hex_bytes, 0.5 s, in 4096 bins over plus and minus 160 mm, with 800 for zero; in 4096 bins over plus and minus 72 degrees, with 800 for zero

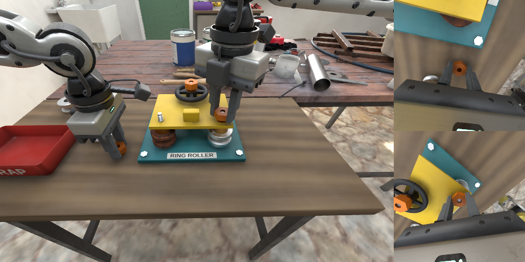R 53 200 270, 0 100 0, 79 0 -62, 29. L -181 281 245, 0 100 0, 0 0 -100, 29. Base. Head 0 43. Camera 1099, 0 68 73, 100 0 0

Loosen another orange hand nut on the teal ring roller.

8008008007FD7FD175FD9800800800800800800FFF800800800800800
